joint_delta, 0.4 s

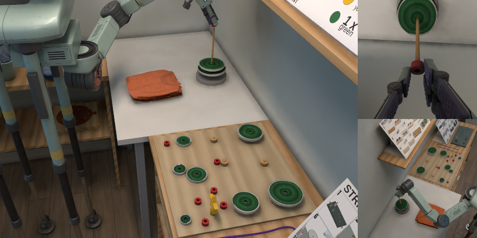R joints -76 102 60 86 90 95 158, 756 301 1090, 46 8 -88, -17 99 0, 19. Torso joints 608. Base. Camera 450 -1233 1728, 8 80 -60, 99 -10 0

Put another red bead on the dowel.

R488474517534515481489490 B500500500
